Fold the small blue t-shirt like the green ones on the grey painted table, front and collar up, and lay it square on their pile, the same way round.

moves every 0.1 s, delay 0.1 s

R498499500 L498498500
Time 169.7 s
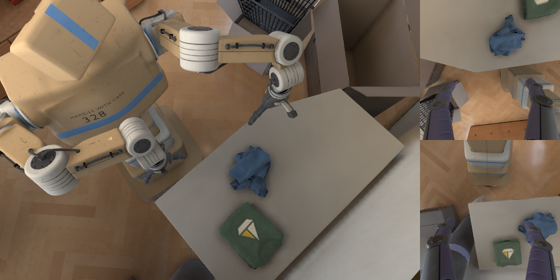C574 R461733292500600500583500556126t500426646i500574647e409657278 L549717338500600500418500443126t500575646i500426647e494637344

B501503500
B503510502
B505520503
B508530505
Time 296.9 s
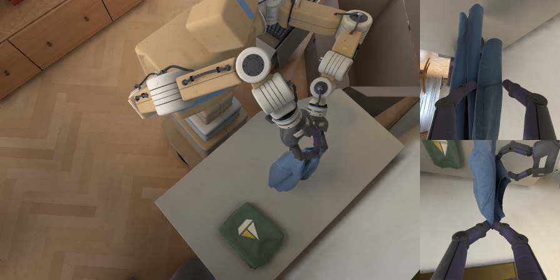C574 R567675291557574464562490578000t500496646i500508648e477646321 L580732301486558420599500483045t500530647i500468647e619698403

Lt500494500i500506500
Lt500494500i500506500
Lt500494500i500506500
Lt500494500i500506500
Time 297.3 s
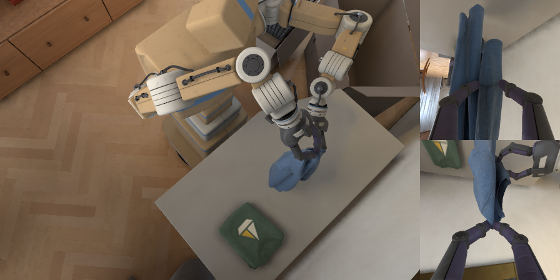C574 R567675291557574464562490578000t500496646i500508648e477646321 L580732301486558420599500483030t500522646i500476647e619698403

Lt500494500i500506500
Lt500494500i500506500
Lt500494500i500506500
Lt500494500i500506500
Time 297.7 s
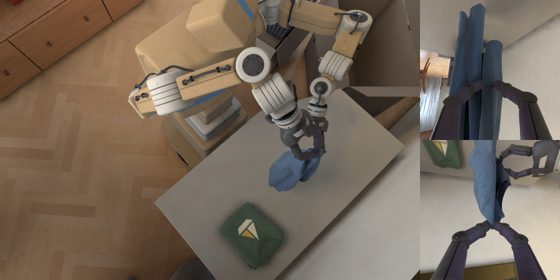C574 R567675291557574464562490578000t500496646i500508648e477646321 L580732301486558420599500483015t500514647i500483647e619698403

Lt500494500i500506500
Lt500494500i500506500
Lt500494500i500506500
Lt500494499i500506499
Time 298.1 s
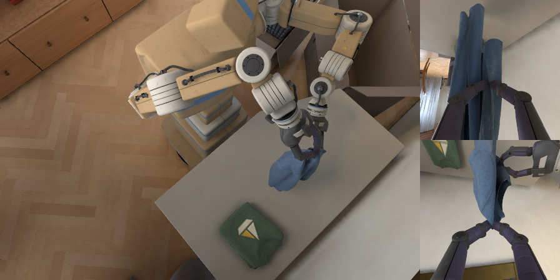C574 R567675291557574464562490578000t500496646i500508648e477646321 L580732301486558420599500483001t500507647i500489647e619698403

Lt500494499i500507499
hold
Lt500494497i500508496
Lt500485492i500522489
Lt500477487i500533481
Lt500475485i500536478
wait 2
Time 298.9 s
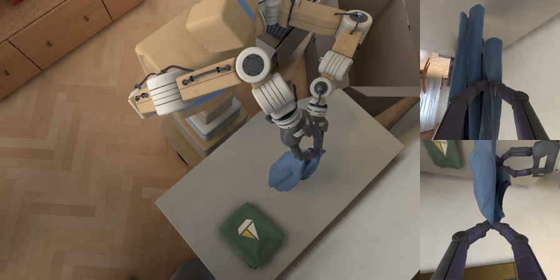C574 R567675291557574464562490578000t500496646i500508648e477646321 L580732301486558420599500483000t500505647i500489648e619698403

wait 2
R498499500500497500500 L503496504500500499500
R498500499499493500500 L508494507500501498500
R498500498498489501500 L514490511499503497500
R498501497497487501500 L518488514499504496500
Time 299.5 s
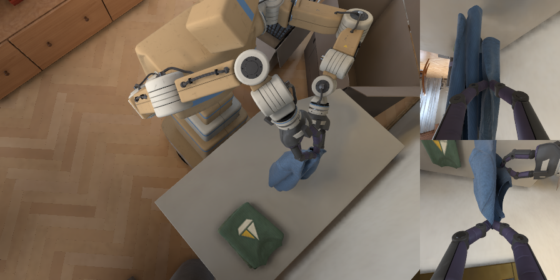C574 R567676291559574467557491582000t500496646i500508648e475646318 L582731303486558420598498482000t500505647i500489648e620697406

R499501498497485501500 L520486516499504496500e507495522
R499502497496484500500 L519485516499504496500e505492521
R499502497496484500500i500464477 L519484515499505496500
R498503497497484501500 L518484514500505496500
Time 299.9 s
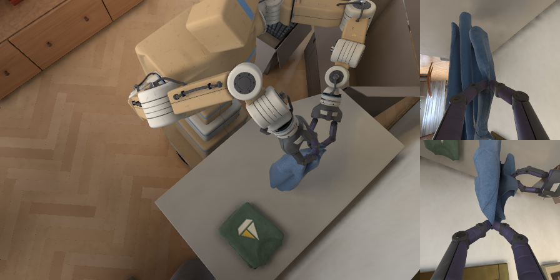C574 R567677290564573476538496592000t500496646i500508648e471648312 L591725309485557419597492476000t500505647i500489648e623695416

R499503497497484501500 L518482514500504495500
R499504497497483501500 L517481513499504495500
R499505497496484500500 L515482512500505495500
R499505497495485499500 L515481512501505495500
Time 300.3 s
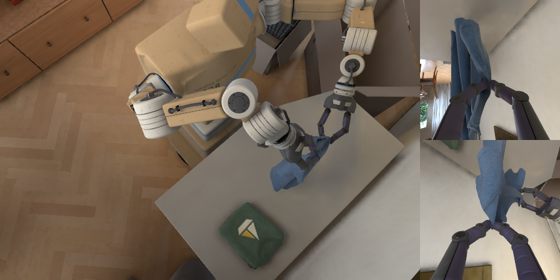C574 R567679289567574487519500598000t500496646i500508648e469649308 L598719314484557420595486471000t500505647i500489648e624693421

R499505498494485498500 L514480511501505495500
R499505498493485498500 L513479510502506495500
R499507498493485497500 L513477510503506495500
R500508498493486497500 L512476510503506495500
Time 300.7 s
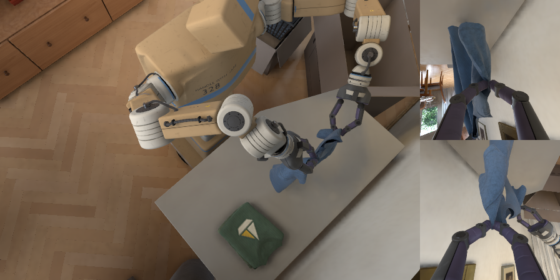C574 R568681288570571496495510599000t500496646i500508648e466652302 L606711319481560422590480462000t500505647i500489648e623687424

R500509498493486497500 L511475509503506494500
R499509498493485497500 L511475509502506494500
R499510498493485497500 L510474509502505494500
R500510498493486497500 L508475508503505495500
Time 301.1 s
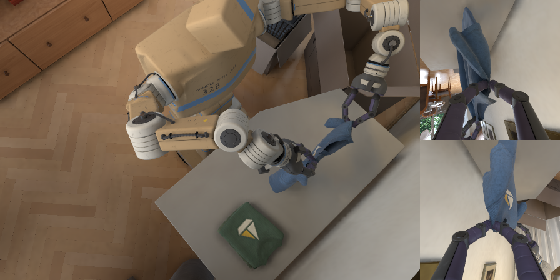C574 R568686287573569504475521594000t500496646i500508648e463656297 L611701323479564426585474454000t500505647i500489648e619678423

R500509499494489498500 L506478506502505496500
R499506499496492498500 L504483504502503497500e488481493
R499502500498495499500 L502490503501501498500e492487496
hold
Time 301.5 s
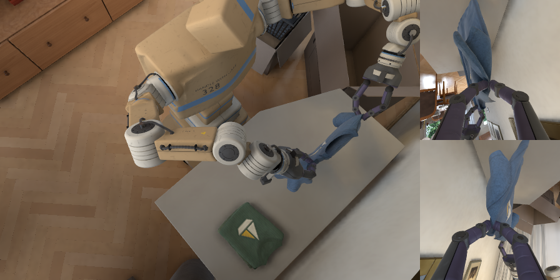C574 R569689286574567510462529588000t500496646i500508648e463658294 L614693325479567429581471448000t500505647i500489648e615671421

hold
R499499501
hold
hold
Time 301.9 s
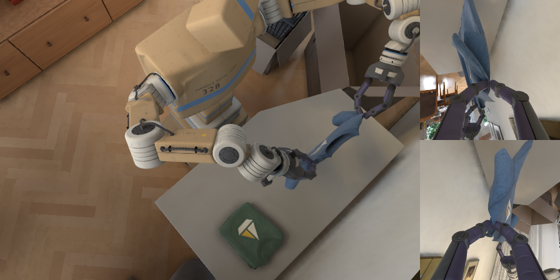C574 R569689286573567510461529588000t500496646i500508648e463658294 L615693325479567429580471448000t500505647i500489648e615671421

hold
hold
hold
hold
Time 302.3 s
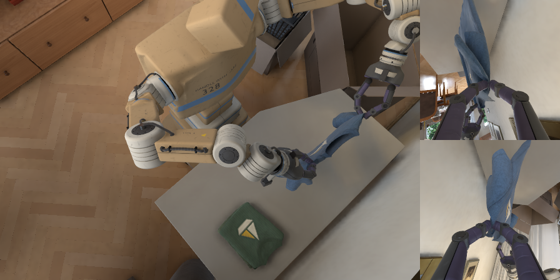C574 R569689286573567510461529588000t500496646i500508648e463658294 L614693325479567429581471448000t500505647i500489648e615671421

hold
hold
hold
hold
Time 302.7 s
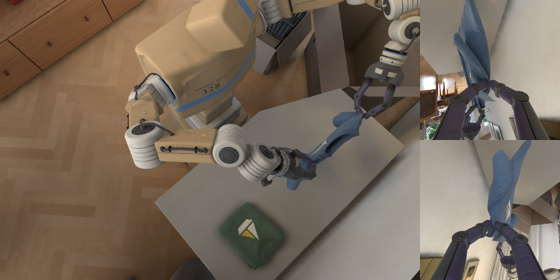C574 R569689286573567510461529588000t500496646i500508648e463658294 L615693325479567429581471448000t500505647i500489648e615671421

hold
hold
hold
hold
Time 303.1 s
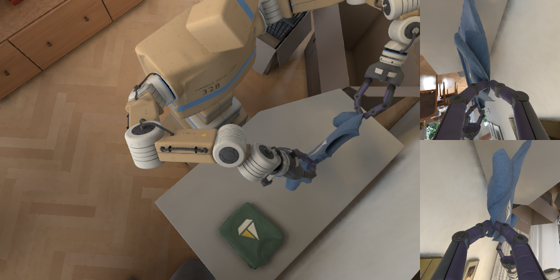C574 R569689286573567510461529588000t500496646i500508648e463658294 L615693325479567429581471448000t500505647i500489648e615671421

hold
hold
hold
hold
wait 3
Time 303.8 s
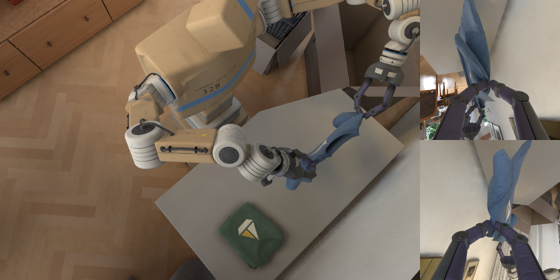C574 R569689286573567510461529588000t500496646i500508648e463658294 L615693325479567429581471448000t500505647i500489648e615671421

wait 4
B502500500
B510500500
B519500500
B525500500
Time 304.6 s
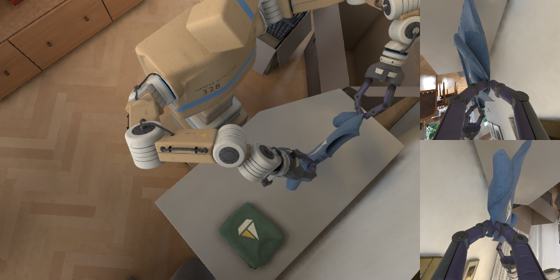C574 R570689285574567510461529588000t500496646i500508648e466658291 L616692324479567429580471448000t500505647i500489648e617671418

B525500500
B519500500
hold
hold
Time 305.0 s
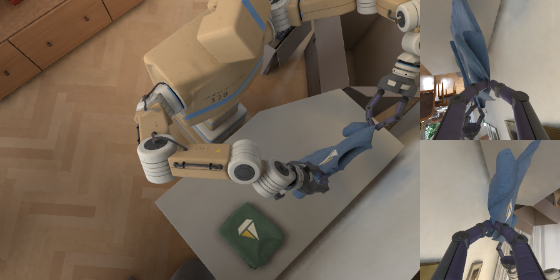C574 R577690277573567511461528588000t500496646i500508648e470658285 L623694315479568429581471448000t500505647i500489648e622671413

hold
hold
hold
hold
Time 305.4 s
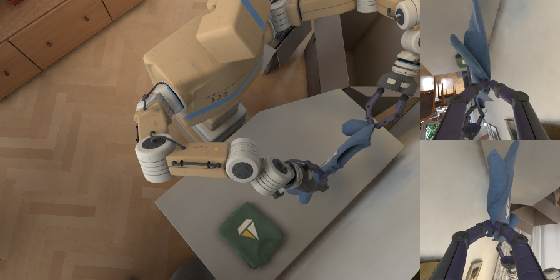C574 R576689278573567510461529588000t500496646i500508648e470658285 L622693316479567429581471448000t500505647i500489648e622671413

hold
hold
hold
hold
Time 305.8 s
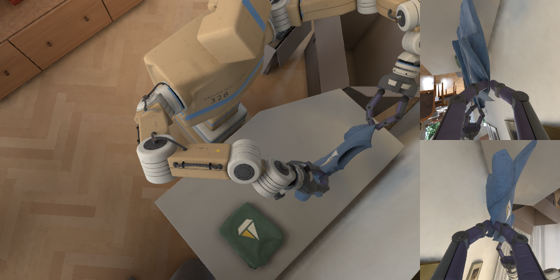C574 R576689278573567510461529588000t500496646i500508648e470658285 L622693316479567429581471448000t500505647i500489648e622671413

hold
hold
hold
hold
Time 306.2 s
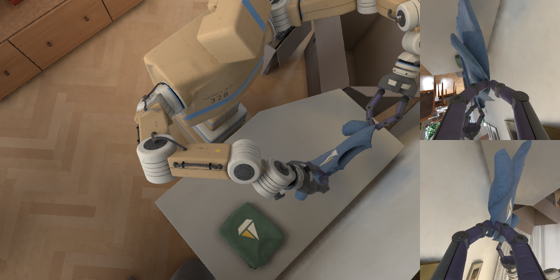C574 R576689278573567510461529588000t500496646i500508648e470658285 L622693316479567429581471448000t500505647i500489648e622671413

R500499499499500499500 L500499499500501497500
R502500496497500499500 L502500496501501494500
R504501493495500499500 L504501493502502491500e490489491
R506501492494501498500 L506501492502503488500
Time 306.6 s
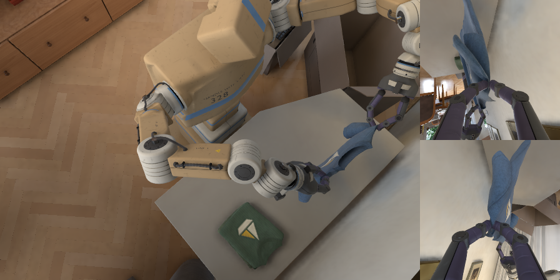C574 R577690276574567508462531587000t500496646i500508648e471658286 L623693315482569430578467447000t500505647i500489648e620668411

R507501491494501498500 L507501491502503487500
R507502491494501498500 L506502491502503487500
R507503491493501498500 L507502490502503487500
R507503491493501498500 L507501490502502486500
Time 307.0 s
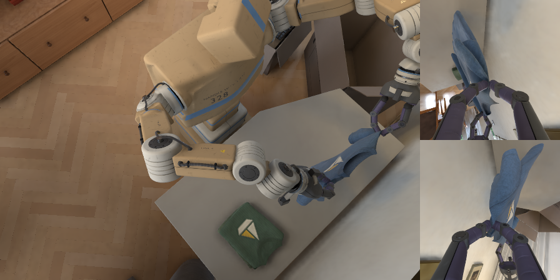C574 R580691272575566503463539585000t500496646i500508648e473658286 L626695311490573432570457443000t500505647i500489648e617665407

R507502491493501498500 L506501491502502486500
R507502491493501497500 L506501491502503487500
R507502491494501497500 L507502491502503487500
R507502491494501498500 L507502491502503487500
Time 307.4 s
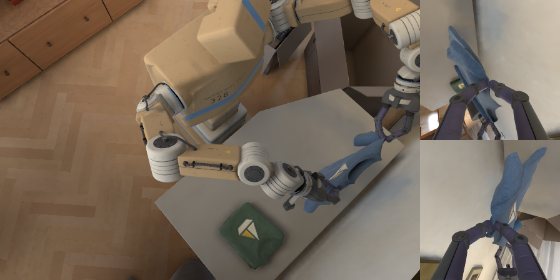C574 R584693268577563494466549580000t500496646i500508648e475659286 L630696306503576435556445438000t500505647i500489648e611662401

R507501491493501498500 L506502491502503487500
R507502492493501498500 L507502491502503487500
R507502491493501498500 L507502491502502487500
R508502491494501498500 L506502491502502487500
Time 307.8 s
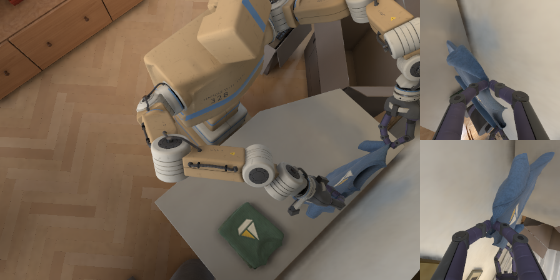C574 R587694264578561489468556576000t500497646i500508648e477660286 L633697303512576436544438435000t500505647i500489648e609661398

R508502491494500498500 L506502491502503486500
R507502491493501498500 L507502491502503486500
R507502491493501498500 L507503491502503487500
R507502492494501498500 L507503491502503487500
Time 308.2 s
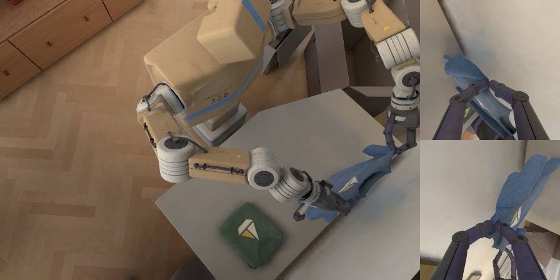C574 R591695259580558481470564571000t500497646i500508648e481662286 L637699298526574438527432431000t500505647i500489648e605661393

R507502491494501497500 L507503491502503487500
R507502491493501497500 L507502491502503487500
R505502493494501498500 L505501493502502489500
R504501496496500499500 L503500496501501492500
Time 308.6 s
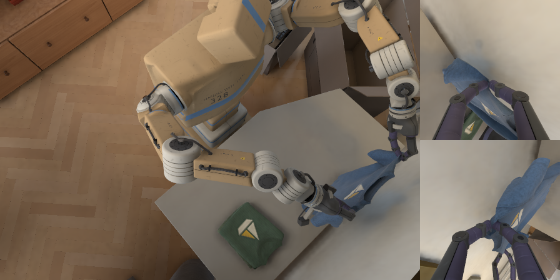C574 R595697254581553476473571565000t500497646i500508648e483663286 L641700293536570438511431428000t500505647i500489648e603662389

R502499498 L501499499500501496500
hold
hold
hold
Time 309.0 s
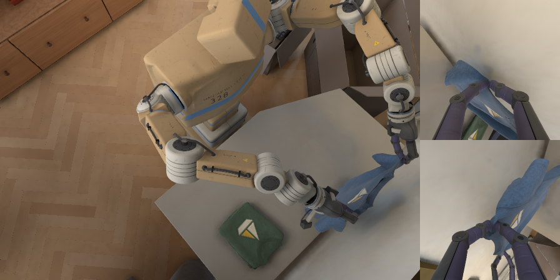C574 R596697253581552475473573563000t500497646i500508648e484664286 L642701292539568438507431428000t500505647i500489647e603662389

hold
L499499501
hold
hold
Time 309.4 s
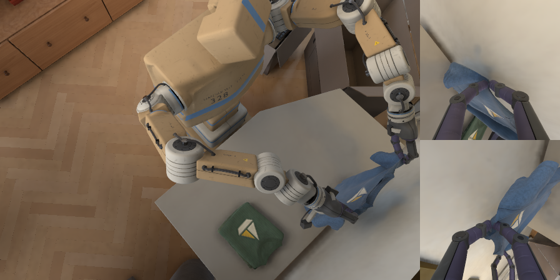C574 R596697253581552474473573563000t500497646i500508648e484664286 L642701292539568438507431428000t500505647i500489647e603662389

hold
R498498502
hold
R499498501
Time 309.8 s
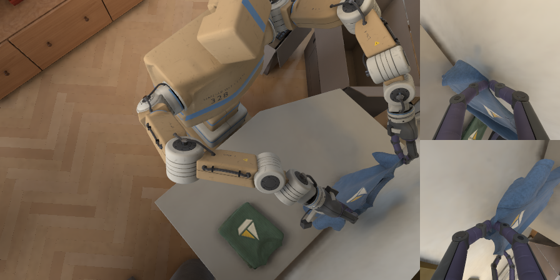C574 R596697253581552474473573563000t500497646i500508648e484664286 L642701292539568438507431428000t500505647i500489647e603662389

hold
R499499501
hold
hold
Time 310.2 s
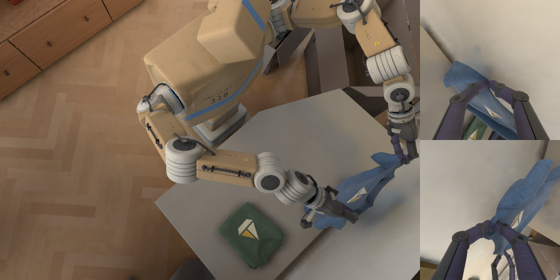C574 R596697253581552475473573563000t500497646i500508648e484664286 L642701292539568438507431428000t500505647i500489647e603662389

hold
hold
hold
hold
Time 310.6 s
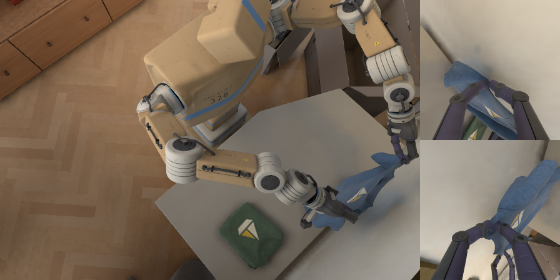C574 R596697253581552474473573563000t500497646i500508648e484664286 L642701292539568438507431428000t500505647i500489647e603662389

hold
hold
hold
hold
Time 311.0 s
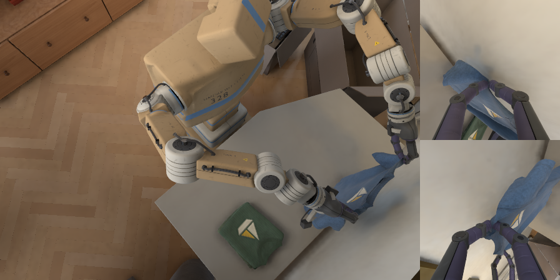C574 R596697253581552474473573563000t500497646i500508648e484664286 L642701292539568438507431428000t500505647i500489647e603662389

hold
hold
hold
hold
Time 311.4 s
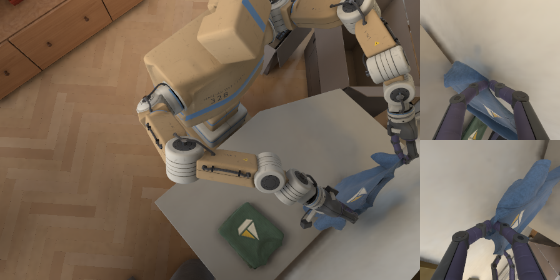C574 R596697253581552474473573563000t500497646i500508648e484664286 L642701292539568438507431428000t500505647i500489647e603662389

hold
hold
hold
hold
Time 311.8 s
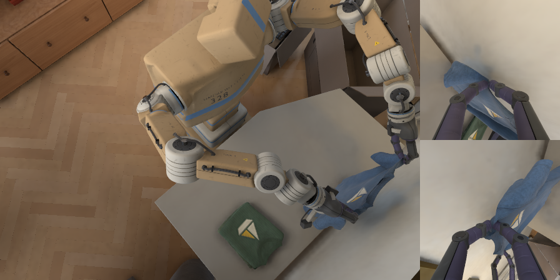C574 R596697253581552474473573563000t500497646i500508648e484664286 L642701292539568438507431428000t500505647i500489647e603662389

hold
hold
hold
hold
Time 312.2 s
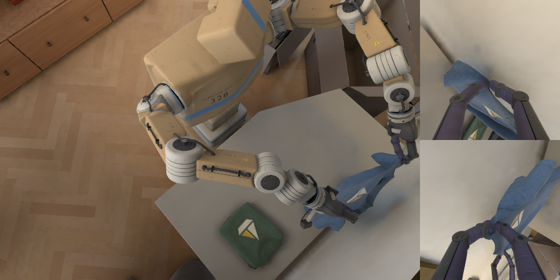C574 R596697253581552474473573563000t500497646i500508648e484664286 L642701292539568438507431428000t500505647i500489647e603662389

hold
R495500505500500501500 L496500505502499500500
R491502510501499502500 L492502509503499500500
R486505515502498503500 L487504514504498500500
R483508518502498504500 L485507517504498500500
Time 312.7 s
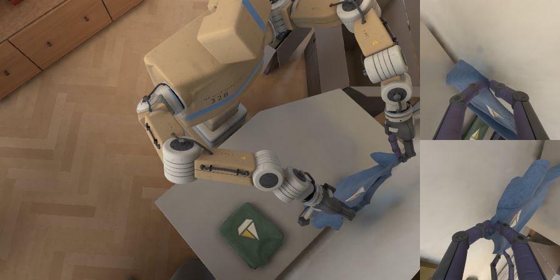C574 R593698257580554476471571564000t500497646i500508648e481663286 L639702295540570441508433426000t500505647i500489648e603661390

R482510519502498504500e489495498 L484510518504498500500
R483512519502498503500e489496498 L484511518504499501500
R484514518502498503500 L485512517505500501500
R484516517503498503500 L486515517505500500500
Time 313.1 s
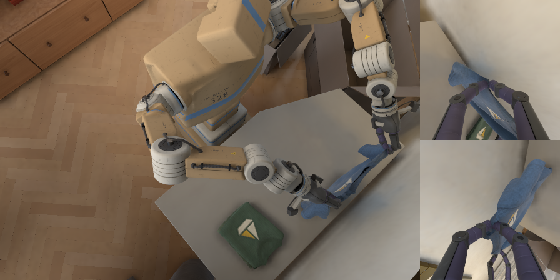C574 R586704265578559480466568565000t500497646i500508648e475661285 L633707302541574446510438422000t500505647i500489648e604659395

R485516516503498503500 L485516515505499500500
R486518516502498503500 L485517515505499500500
R486519516502498503500 L486518515504500500500
R487519515502498503500 L487518515504500500500
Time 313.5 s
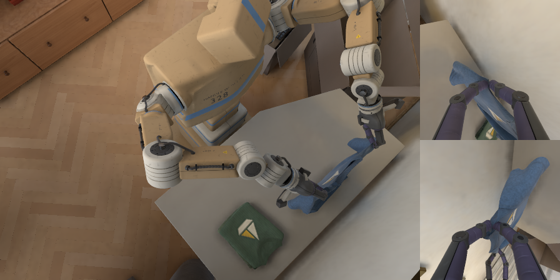C574 R581712271577562484462564567000t500497646i500508648e471661283 L628714309542576451510443419000t500505647i500489648e606659397

R487518515501498502500 L487519515504500500500
R486519515501498502500 L486519515504500500500
R486519515502498502500 L486518515504500500500
R486519514502499503500e497503497 L487518515504500500500e500500499
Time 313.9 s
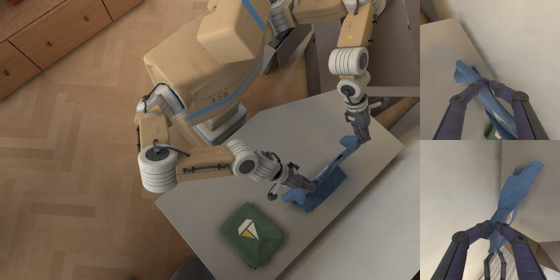C574 R576719277576564487459562567000t500497646i500508648e469663281 L623722314542578454510446416000t500505647i500489648e607660397

R487519515501499503500e499502498 L487518515503500500500e497497500
R487518515501498502500e499503497 L487518515503500501500e497498499
R486518515502498502500 L486518515504500501500e500501497
R486518515502499503500 L486518515505501501500
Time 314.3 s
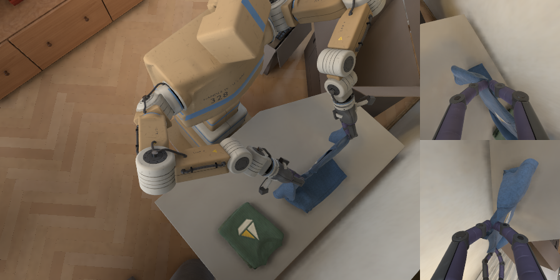C574 R570729284574567490455559568000t500497646i500508648e467664279 L617731321542581459510451413000t500505647i500489648e606659398

R486518515502499503500 L487517515505501501500
R486518516502499503500 L487517515504501502500
R486518516502499503500 L486518515504501502500
R486518516502499503500 L486518516504501502500
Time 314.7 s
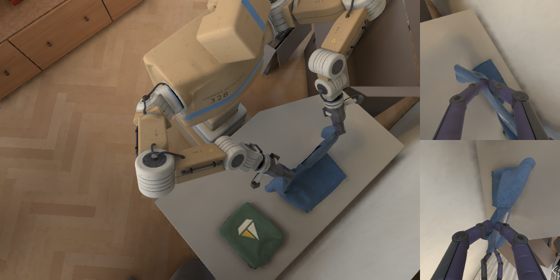C574 R565737290571570493453555569000t500496646i500508648e467666278 L612739327540584463509456410000t500505647i500489648e607660397

R486518516502499503500 L486517515504501501500
R486518516502499502500 L486517515504501501500
R486518516502499502500 L486517515504501501500
R486517515502499503500 L487517515504501502500
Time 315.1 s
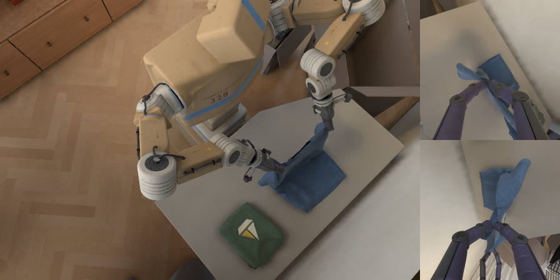C574 R559745296569572496450552570000t500496646i500508648e468668276 L607747333538586467508461408000t500505647i500489648e607662394

R486518516e507503500 L487517515504501502500
R486518516502500502500 L486518516504501501500
R487517516502500502500 L486518516504501501500
R487517515502499503500 L486517515504501501500e497504491
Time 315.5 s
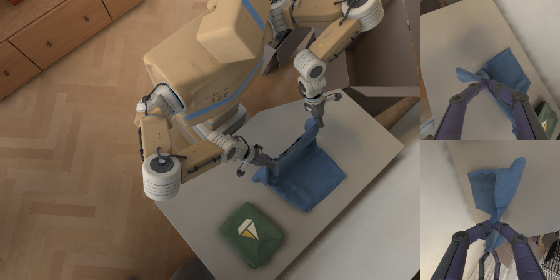C574 R554753303567574498448548571000t500496646i500508648e471670276 L601755340537589471508467406000t500505647i500489648e607664391

R489514512 L489513512504501501500
R491510510 L492509510503500501500
R495504506501500501500 L496504505
R498501503 L498501502
